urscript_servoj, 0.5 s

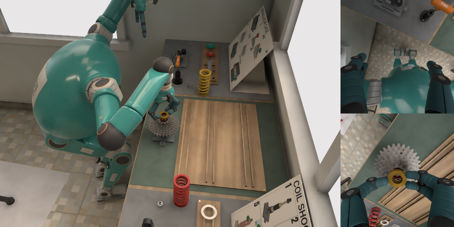R joints 138 121 -69 132 -56 108 -158, 319 -361 110, -1 -1 -100, 90 43 -1, 32, tips 0 -26 130, 12 23 130, -12 23 129. L joints 161 68 -63 112 -39 111 4, 313 119 251, 0 0 -100, 0 -100 0, 126, tips 0 75 145, 12 -74 147, -12 -74 147. Torso joints 259. Base. Camera 158 -1207 958, 16 70 -70, 98 -22 0
servoj([2.4082, 2.1129, -1.1967, 2.3015, -0.9852, 1.8914, -2.7656]) # right
rq_move(191) # right
set_thumb([0.000, -0.026, 0.130]) # right
set_index([0.012, 0.023, 0.130]) # right
set_middle([-0.012, 0.023, 0.129]) # right
servoj([2.8068, 1.1837, -1.1005, 1.9580, -0.6867, 1.9352, 0.0784]) # left
rq_move(0) # left
set_thumb([0.000, 0.075, 0.145]) # left
set_index([0.012, -0.074, 0.147]) # left
set_middle([-0.012, -0.074, 0.147]) # left
set_torso([0.259])
set_base([0.000, 0.000, 0.0000])

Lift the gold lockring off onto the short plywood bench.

servoj([2.3976, 2.0542, -1.1788, 2.3059, -0.9750, 1.8741, -2.6500]) # right
rq_move(221) # right
set_thumb([0.000, -0.013, 0.124]) # right
set_index([0.012, 0.011, 0.125]) # right
set_middle([-0.012, 0.014, 0.125]) # right
servoj([2.8059, 1.1846, -1.1005, 1.9580, -0.6871, 1.9353, 0.0774]) # left
set_base([0.000, 0.000, 0.0003])
